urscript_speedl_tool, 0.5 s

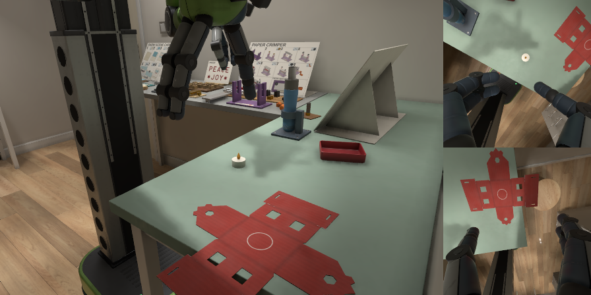R -10 76 370, -3 100 -3, -67 -4 -74, 126, tips 0 -75 146, 12 74 147, -12 74 147. L 11 76 720, 17 98 -4, -22 0 -98, 52, tips 0 35 132, 12 -34 133, -12 -34 133. Base. Camera 322, -1 37 93, 100 3 0

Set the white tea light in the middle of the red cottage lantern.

speedl(in_tool([-0.002, 0.001, -0.001, 0.00, 0.00, 0.00]), a=5) # right
rq_move(0) # right
set_thumb([0.000, 0.000, 0.000]) # right
set_index([0.000, 0.000, 0.000]) # right
set_middle([0.000, 0.000, 0.000]) # right
speedl(in_tool([-0.003, 0.000, -0.002, 0.00, 0.00, 0.00]), a=5) # left
rq_move(151) # left
set_thumb([0.000, 0.000, 0.000]) # left
set_index([0.000, 0.000, 0.000]) # left
set_middle([0.000, 0.000, 0.000]) # left
set_base([0.105, -0.026, -0.050])
